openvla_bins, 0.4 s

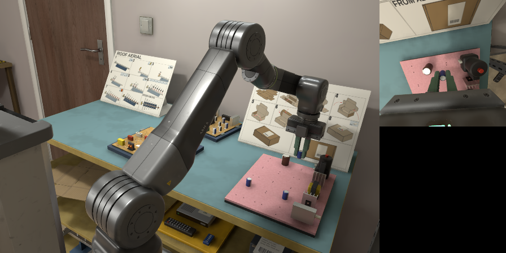R 373 90 1031, -3 91 41, 80 27 -54, 15. Base. Camera 568, 3 -91 -41

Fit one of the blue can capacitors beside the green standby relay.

61 119 125 126 179 150 21 128 128 128
